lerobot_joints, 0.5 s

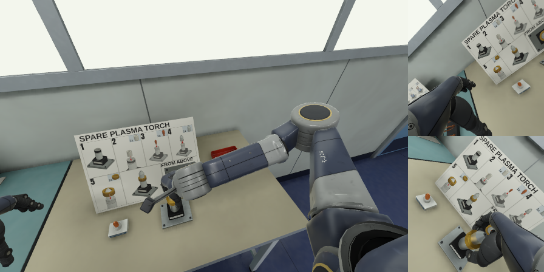R joints 24 95 -104 114 51 -65 83, 430 -5 108, -1 1 -100, 94 34 -1, 46, tips 15 16 124, 24 77 125, 6 77 125, -10 40 66, -22 39 59. L joints 85 61 -53 126 66 -101 20, 378 333 212, 0 0 -100, -100 0 0, 96, tips 15 12 123, 21 -106 124, 4 -106 125, -13 -107 122, -28 -104 102. Torso joints 542. Base. Camera 116 -23 615, 75 -21 -63, -27 -96 0
{"right_j1.pos": 24.4, "right_j2.pos": 94.6, "right_j3.pos": -104.1, "right_j4.pos": 113.9, "right_j5.pos": 50.8, "right_j6.pos": -65.1, "right_j7.pos": 82.7, "right_grip.pos": 48, "right_thumb_x.pos": 15.1, "right_thumb_y.pos": 16.4, "right_thumb_z.pos": 124.5, "right_index_x.pos": 24.0, "right_index_y.pos": 77.4, "right_index_z.pos": 125.2, "right_middle_x.pos": 5.9, "right_middle_y.pos": 77.1, "right_middle_z.pos": 125.2, "right_ring_x.pos": -9.6, "right_ring_y.pos": 40.2, "right_ring_z.pos": 65.6, "right_little_x.pos": -21.5, "right_little_y.pos": 39.1, "right_little_z.pos": 59.1, "left_j1.pos": 84.6, "left_j2.pos": 60.9, "left_j3.pos": -53.4, "left_j4.pos": 126.1, "left_j5.pos": 65.9, "left_j6.pos": -101.1, "left_j7.pos": 20.3, "left_grip.pos": 100, "left_thumb_x.pos": 15.1, "left_thumb_y.pos": 12.0, "left_thumb_z.pos": 123.1, "left_index_x.pos": 21.1, "left_index_y.pos": -105.7, "left_index_z.pos": 124.2, "left_middle_x.pos": 4.0, "left_middle_y.pos": -106.2, "left_middle_z.pos": 125.3, "left_ring_x.pos": -12.5, "left_ring_y.pos": -106.9, "left_ring_z.pos": 121.5, "left_little_x.pos": -28.1, "left_little_y.pos": -104.4, "left_little_z.pos": 102.2, "t1.pos": 542.4, "forward.pos": 0.0, "left.pos": 0.0, "turn_left.pos": 0.0}

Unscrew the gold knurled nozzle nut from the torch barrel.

{"right_j1.pos": 1.6, "right_j2.pos": 93.8, "right_j3.pos": -103.0, "right_j4.pos": 97.7, "right_j5.pos": 65.8, "right_j6.pos": -102.0, "right_j7.pos": 133.6, "right_grip.pos": 48, "right_thumb_x.pos": 15.1, "right_thumb_y.pos": 16.1, "right_thumb_z.pos": 124.5, "right_index_x.pos": 24.0, "right_index_y.pos": 77.2, "right_index_z.pos": 125.2, "right_middle_x.pos": 5.9, "right_middle_y.pos": 77.2, "right_middle_z.pos": 125.2, "right_ring_x.pos": -9.6, "right_ring_y.pos": 40.2, "right_ring_z.pos": 65.8, "right_little_x.pos": -21.3, "right_little_y.pos": 39.1, "right_little_z.pos": 58.8, "left_j1.pos": 84.6, "left_j2.pos": 61.1, "left_j3.pos": -53.2, "left_j4.pos": 126.1, "left_j5.pos": 66.1, "left_j6.pos": -101.2, "left_j7.pos": 20.4, "left_grip.pos": 100, "left_thumb_x.pos": 15.1, "left_thumb_y.pos": 12.0, "left_thumb_z.pos": 123.1, "left_index_x.pos": 21.1, "left_index_y.pos": -105.7, "left_index_z.pos": 124.2, "left_middle_x.pos": 4.0, "left_middle_y.pos": -106.2, "left_middle_z.pos": 125.3, "left_ring_x.pos": -12.5, "left_ring_y.pos": -106.9, "left_ring_z.pos": 121.5, "left_little_x.pos": -28.1, "left_little_y.pos": -104.4, "left_little_z.pos": 102.2, "t1.pos": 541.3, "forward.pos": -0.2, "left.pos": 0.1, "turn_left.pos": 0.0}
